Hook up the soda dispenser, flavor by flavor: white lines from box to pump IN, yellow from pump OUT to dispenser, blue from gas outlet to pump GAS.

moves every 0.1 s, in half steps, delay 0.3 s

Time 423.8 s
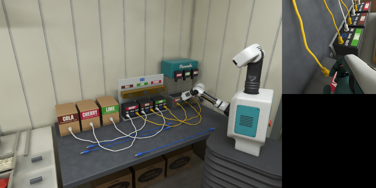C522 R601672638503570571404521484011t518528606i518566608m506543574r490540564l479539559e673659556

hold
hold
hold
hold
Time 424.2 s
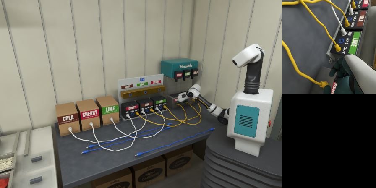C522 R594672629513572568402521495011t517528606i517566608m506543574r490540566l478539559e661667550

B500500501
B496502510
B491504526
R502494493500500500500 B485506543
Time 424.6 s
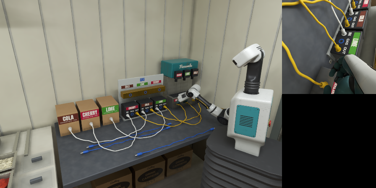C522 R594672629513572568402522495011t517528606i517566608m506543574r490540566l478539559e660667550

B481508556
B478509562
B479508560
B482507552
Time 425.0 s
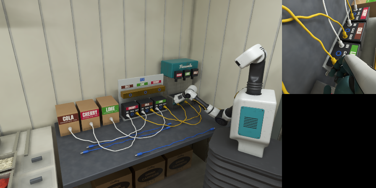C522 R581672619506572569403522486011t517528606i517566608m506543574r490540566l478539559e656667548

B487505537
B493503520
hold
hold
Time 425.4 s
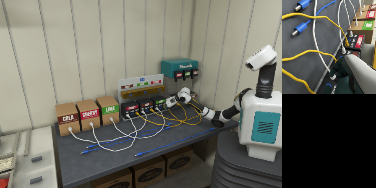C522 R560672599495572569407522470011t517528606i517566608m506543574r490540566l478539559e644667541

hold
hold
hold
R502496487501508502500
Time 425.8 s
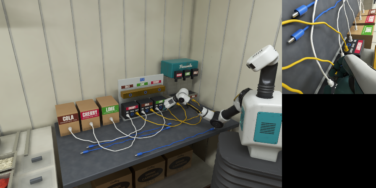C522 R557673597493572569408522468011t517528606i517566608m506543574r490540566l478539559e642667540

R502496479503516501500
R499498469503526503500
R499496465506534505500
R499496463506538505500
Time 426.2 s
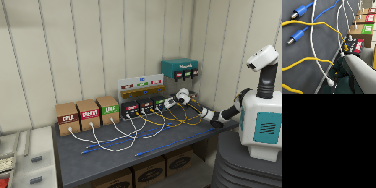C522 R557672596495572569407521471011t517528606i517566608m506543574r490540566l478539559e642667539

R499496465506538505500
R499498469504540505500
R499500471504540505500
R500498473506538505500
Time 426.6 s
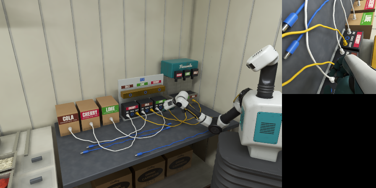C522 R557672590509570571402519493011t517528606i517566608m506543574r490540566l478539559e635673528

R500498473506538505500
R500498473506538505500
R498500475506538505500
R498502475506540505500
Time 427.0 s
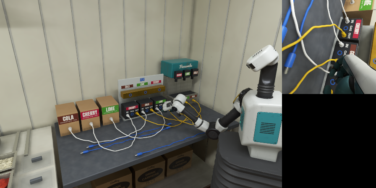C522 R558673585525569568403515520011t517528606i517566608m506543574r490540566l478539559e626675516

R498502475506540505500
R500502475506538505500
R500504475506538505500
R500504475506538505500
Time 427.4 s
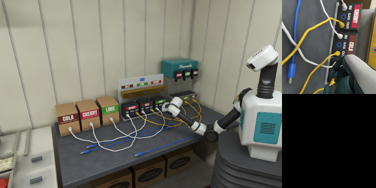C522 R558673580540568561412510546011t517528606i517566608m506543574r490540566l478539559e619675507

R500506475506538505500
R500508475504538505500
R501510477504538505500
R501518477504538505500
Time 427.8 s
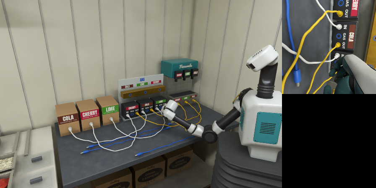C522 R558675575553568552426506567011t517528606i517566608m506543574r490540566l478539559e614673501

R502524479506534505500
R503532484503524503500
R501534491503512501500
R503524495
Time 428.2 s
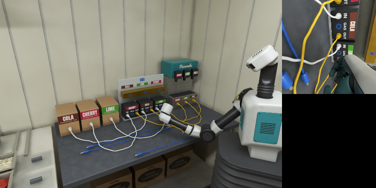C522 R559678570562569539446501584011t517528606i517566608m506543574r490540566l478539559e609670499

R501508497500502500500
R501498497
hold
hold
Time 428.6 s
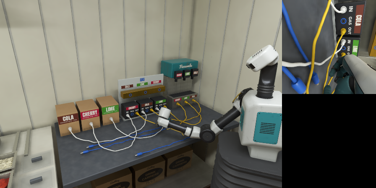C522 R559684569564569534453500588011t517528606i517566608m506543574r490540566l478539559e609669499

R501498497
R501504497
R499508498
R499510498
R500508500
R502508499500498500500
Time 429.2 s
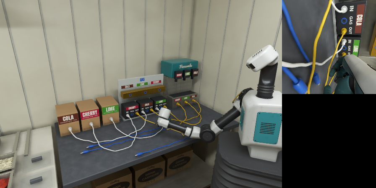C522 R559685569564569534453500589011t517528606i517566608m506543574r490540566l478539559e609669499

R502510499
R501510497
R501510497
R501508497
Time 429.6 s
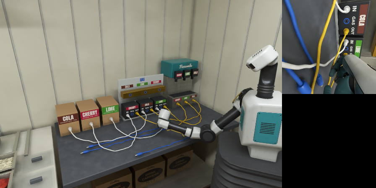C522 R559688569564569534453500588011t517528606i517566608m506543574r490540566l478539559e609670499

R501508497
R499508498
R499510498
R500508500501500502500
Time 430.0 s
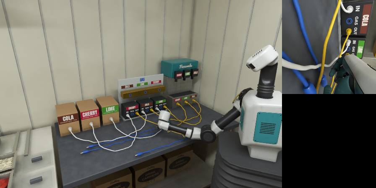C522 R559690569564569534453500588011t517528606i517566608m506543574r490540566l478539559e610670499

R499504503
R496500508
R494496508500498500500
R494496508500494500500
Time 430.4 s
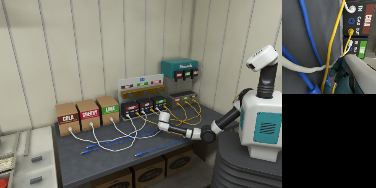C522 R558693569564569534453500588011t517528606i517566608m506543574r490540566l478539559e610671499

R494496506500490500500
R496496508500488500500
R496496508500490500500
R495500506500492500500
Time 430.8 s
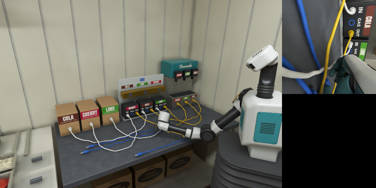C522 R557693571563569536451500587011t517528606i517566608m506543574r490540566l478539559e610670500

R498504501
R499508498
hold
hold
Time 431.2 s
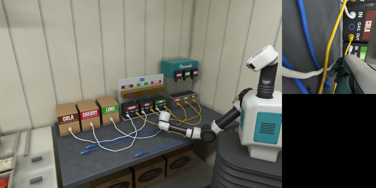C522 R556693573561569540445500584011t517528606i517566608m506543574r490540566l478539559e611671500

hold
Rt501505500i501495500
hold
Ri501495500
Rt500502500i500495500
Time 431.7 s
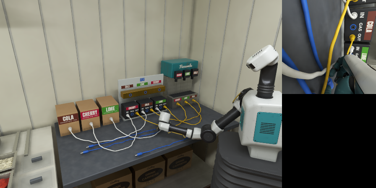C522 R556694573561569540445500584011t517528606i517566608m506543574r490540566l478539559e611671500

Rt500497500i500499499
Rt500501499i500495498m500500499r500500499l500500499
Rt501506497i502492496m500500497r500500497l501500497
Rt501508497i502491496
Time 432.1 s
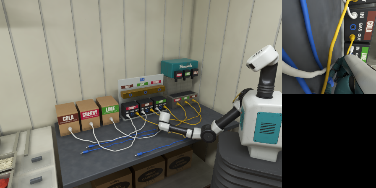C522 R556694573561569540445500584005t518532606i518561609m506543574r490540566l478539559e611671500

Rt501508497m500500497r500500497
Rm500500497r500500497l501501498
Ri501491496m500500497l501501498
Rm500500497r500500497l500500498
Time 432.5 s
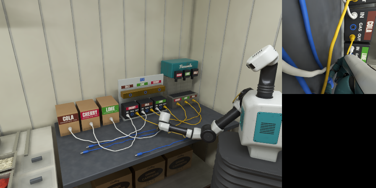C522 R556694573561569540445500584004t518533606i519560608m506543571r490540564l479539557e611671500

Rm500500497r500500497l500500498
hold
R513490507499500503500t501513494i503486492m500500497r500501498l500501498
R531478518499502503500t502517491i504483489m500501498r500501498
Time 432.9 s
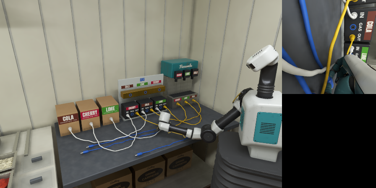C522 R556694573560569540445500584004t518533606i518560609m506543568r490540561l479540555e611671500

R553462534499504503500i504482489m500501498l500501498
R569450545499506503500r500501499
R575442552502508499500m500501499r500501499l500501499
R578440553506510494500t501518490i504482488
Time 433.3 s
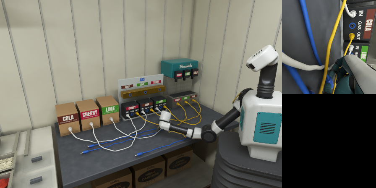C522 R558693574560570539445500584004t518533606i519559609m506544564r490541558l478541553e613672501

R576440554509510489500
R576440554512510484500r499501499
R576440554514510483500
R576440554514510483500
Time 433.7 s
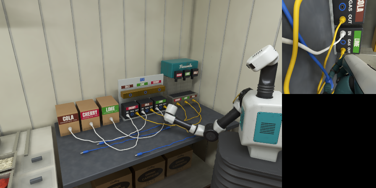C522 R572683584562569537449499586004t518533606i518559609m506545563r490542557l478542551e620674510

R573440552514510483500
R573440552514512483500
R573438550514512483500
R571434551512510484500
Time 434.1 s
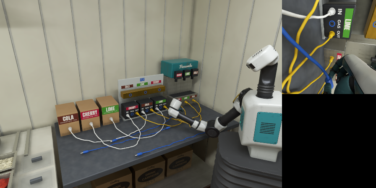C522 R587672595571559538455497589004t518533606i518559609m506545563r490542556l478542551e627673520

R567428546512508484500
R566420542512508484500
R560416538510506484500
R555414533508502485500
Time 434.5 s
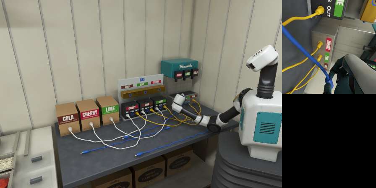C522 R602660606580548537461494592004t518533606i518559609m506545563r490542556l478542551e634670532

R543420524505500488500
R532436515503500491500
R519458508
R509480501501500497500
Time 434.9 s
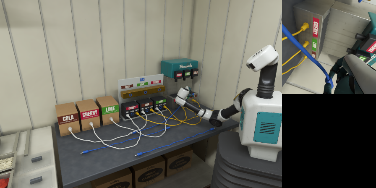C522 R614644614586536536464492593004t518533606i518559609m506545563r490542556l478542551e642664542

hold
hold
hold
R502492499
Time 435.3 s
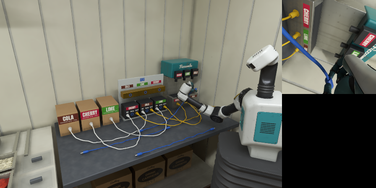C522 R618636617587532537464493593004t518533606i518559609m506545563r490542556l478542551e644660547

R509470501501500496500
R519442507504500492500
R528416510505500488500
R534398514504500486500
R536390516504500486500
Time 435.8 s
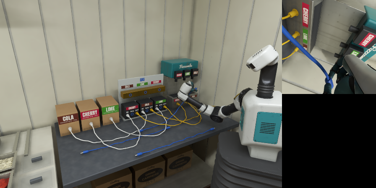C522 R619634617588531537463493593004t518533606i518559609m506545563r490542556l478542551e644660548

R538388515504498486500
R538388513505498484500
R539386511505498484500
R537386505504500486500
